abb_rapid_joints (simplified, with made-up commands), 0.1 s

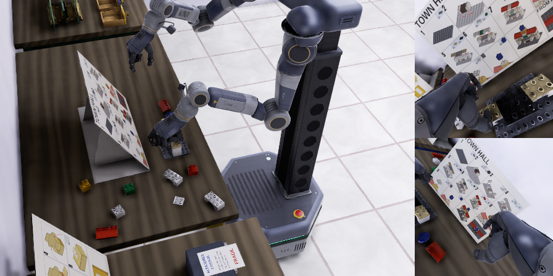R joints 43 48 -59 103 39 -85 13, 522 -161 185, 0 0 -100, 94 35 0, 35, tips 15 12 124, 15 81 126, 6 44 75, -9 40 66, -21 39 59. L joints -26 12 18 99 -10 -74 10, 503 141 53, 1 0 -100, -100 -4 -1, 34, tips 14 -13 109, 15 -81 111, 6 -44 73, -10 -41 64, -22 -39 57. Torso joints 573. Base. Camera 732 1346 1243, -22 -69 -69, -96 29 1
T_ROB_R: MoveAbsJ [43.4,47.9,-59.3,103.0,39.3,-85.2,12.8], v10, fine, tool0;
T_ROB_R: g_MoveTo 34.9;
T_ROB_R: Set_thumb [15.0,12.3,124.5];
T_ROB_R: Set_index [14.9,80.9,125.6];
T_ROB_R: Set_middle [6.2,43.5,74.6];
T_ROB_R: Set_ring [-9.4,40.2,65.9];
T_ROB_R: Set_little [-21.0,39.2,59.3];
T_ROB_L: MoveAbsJ [-26.4,11.9,18.0,99.3,-10.0,-73.8,9.7], v10, fine, tool0;
T_ROB_L: g_MoveTo 34.1;
T_ROB_L: Set_thumb [14.4,-13.3,109.0];
T_ROB_L: Set_index [15.3,-81.2,111.4];
T_ROB_L: Set_middle [6.2,-43.6,73.3];
T_ROB_L: Set_ring [-10.4,-40.9,63.8];
T_ROB_L: Set_little [-21.6,-38.9,57.1];
Set_torso [572.9];
Set_base [0.0,0.0,0.0];

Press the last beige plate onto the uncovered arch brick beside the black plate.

T_ROB_R: MoveAbsJ [42.9,48.2,-59.2,102.2,39.5,-85.0,12.8], v40, fine, tool0;
T_ROB_R: g_MoveTo 35.1;
T_ROB_R: Set_thumb [15.0,11.7,124.5];
T_ROB_R: Set_index [15.0,81.1,125.6];
T_ROB_R: Set_middle [5.7,43.5,74.3];
T_ROB_R: Set_ring [-9.4,40.2,66.0];
T_ROB_R: Set_little [-21.6,39.3,58.7];
T_ROB_L: MoveAbsJ [-26.4,10.9,18.0,96.9,-9.9,-70.8,10.3], v100, fine, tool0;
T_ROB_L: g_MoveTo 34.6;
T_ROB_L: Set_thumb [15.4,-12.0,110.7];
T_ROB_L: Set_index [15.3,-81.1,110.7];
T_ROB_L: Set_middle [6.2,-43.6,74.3];
T_ROB_L: Set_ring [-10.4,-40.7,65.3];
T_ROB_L: Set_little [-21.2,-38.8,57.9];
Set_torso [572.1];
Set_base [0.0,0.2,0.0];
